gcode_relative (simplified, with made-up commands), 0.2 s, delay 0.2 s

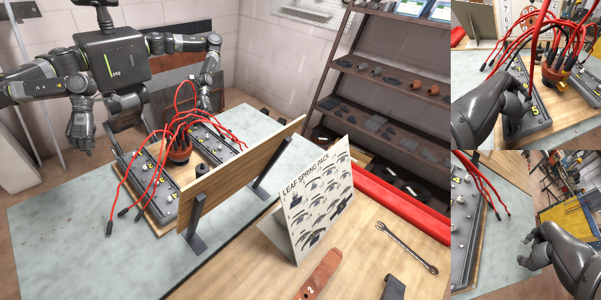R 466 -308 213, -9 -15 -99, 87 -50 0, 17, tips 15 24 125, 15 70 126, 6 43 74, -10 40 66, -22 39 60. L 438 166 118, 3 -68 -73, -100 0 -4, 2, tips 16 -35 123, 16 -60 124, 6 -45 63, -10 -43 55, -22 -42 51. Base. Camera 1198 -338 764, -53 50 -68, 66 75 5

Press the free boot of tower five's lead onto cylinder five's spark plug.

T1 G91 G1 X0.0 Y0.0 Z0.0 A0.0 B0.0 C0.0 S17.6
T2 G91 G1 X-0.2 Y0.4 Z-6.3 A0.0 B0.0 C0.0 S0.0
